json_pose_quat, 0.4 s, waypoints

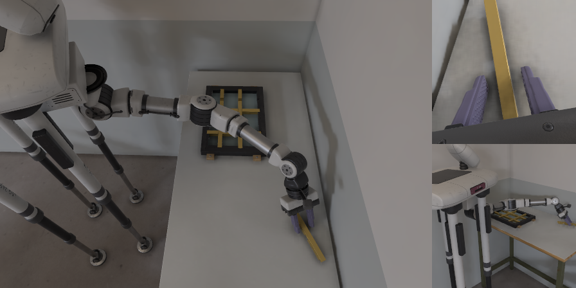R 786 -556 869, 4 -62 -78, -100 -7 1, 42. Base. Camera 438 -761 1789, 15 54 -82, 95 -30 -2
{"arm": {"position": [0.786, -0.556, 0.869], "rotation": [0.228, 0.692, -0.642, 0.241], "gripper": 0.042}, "base": [0.000, 0.000, 0.000]}

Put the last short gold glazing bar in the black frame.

{"arm": {"rotation": [0.224, 0.692, -0.643, 0.238], "gripper": 0.000}}
